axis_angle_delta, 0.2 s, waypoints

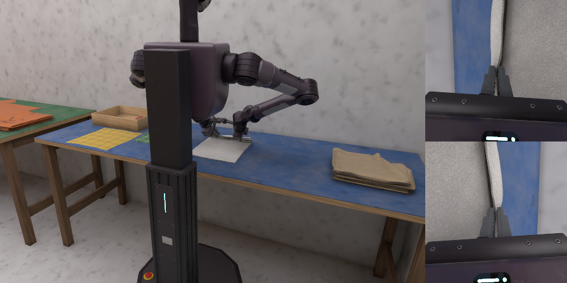R 500 -65 38, 69 21 -70, 71 1 70, 4. L 499 70 38, 69 -21 -69, -71 0 -71, 4. Base. Camera -960 -540 576, 86 38 -35, 40 -92 0

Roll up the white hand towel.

right position: -0.6 -0.1 -0.4; rotation: -0.01 -0.99 -0.11 5.0; gripper: 0.6
left position: -0.6 0.0 -0.4; rotation: -0.03 -1.00 -0.01 4.6; gripper: 0.6
base: 0.0 0.0 0.0
